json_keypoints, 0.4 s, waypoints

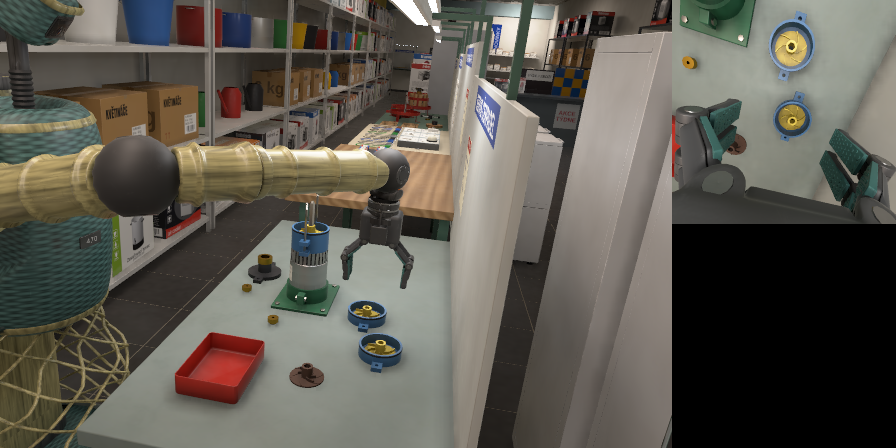R 826 124 903, -1 0 -100, 99 15 -1, 106. Base. Camera 1057 -873 1359, -30 90 -32, 94 33 7
{"arm": {"points": [826.7, 123.4, 1023.3, 763.4, 114.4, 903.9, 887.9, 132.8, 902.8]}, "base": [0.0, 0.0, 0.000]}

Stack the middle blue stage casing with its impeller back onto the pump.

{"arm": {"points": [857.3, 99.4, 935.5, 795.4, 91.0, 815.2, 920.0, 108.3, 815.7]}, "base": [0.1, 0.0, 0.000]}
